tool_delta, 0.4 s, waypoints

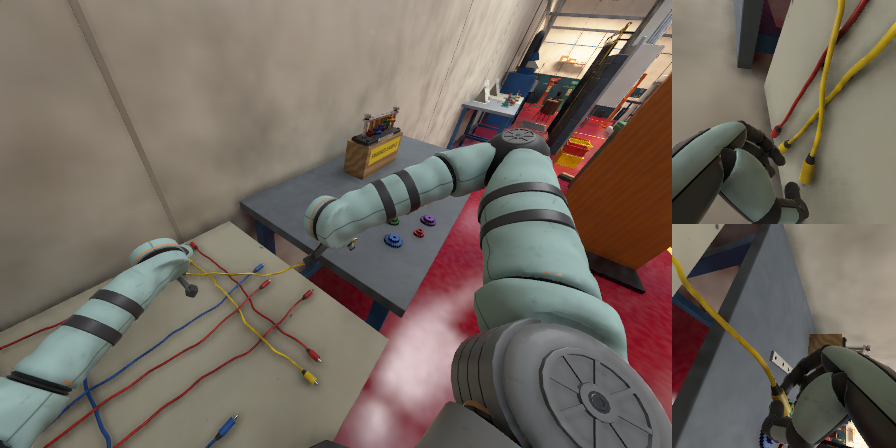R 76 381 405, 54 82 17, -30 0 96, 3, tips 15 27 91, 16 48 92, 6 37 54. L -373 506 384, -57 82 5, -9 0 -100, 12, tips 14 -22 91, 14 -57 92, 5 -36 63. Base. Head -38 31. Camera 533, 7 63 77, 99 -11 0

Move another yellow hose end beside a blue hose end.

R500500500500500500497t500504499i501496498m500500500 L516502521496500495499i499500500m500500499 B500500500
